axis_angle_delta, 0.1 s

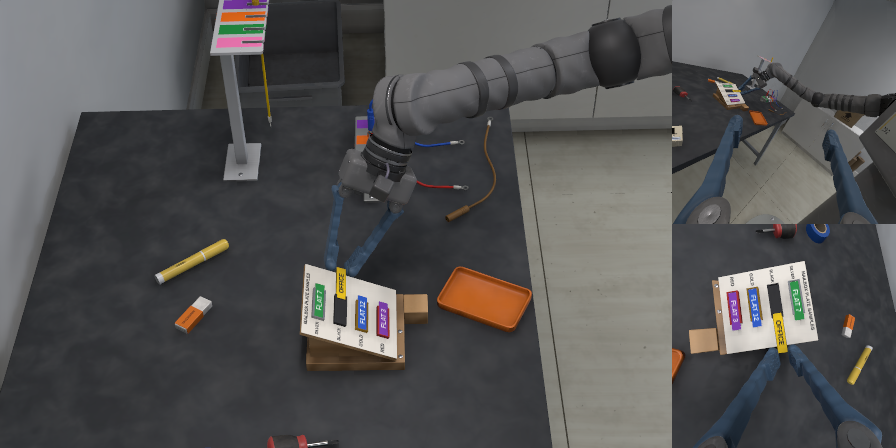R 755 -221 65, 44 31 -84, 90 -14 42, 14. L 359 234 267, 32 -94 -11, -89 -34 32, 124. Camera 844 865 1242, -5 -70 -71, -99 13 -5

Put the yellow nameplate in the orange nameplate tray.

right position: -0.2 -0.9 0.2; rotation: -0.22 -0.14 -0.97 0.1; gripper: 1.0
